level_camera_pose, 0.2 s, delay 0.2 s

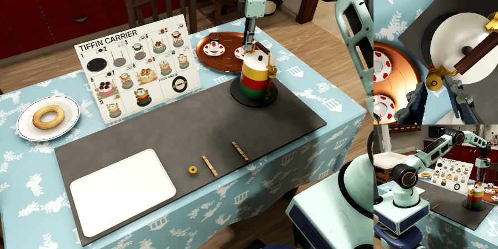R 214 624 935, 0 100 0, 0 0 -100, 33. Base. Camera 829, -2 76 65, 100 2 0
R554656484500600500500500400033 B500500500

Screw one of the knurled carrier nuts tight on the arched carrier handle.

R554656485500600501433501426019
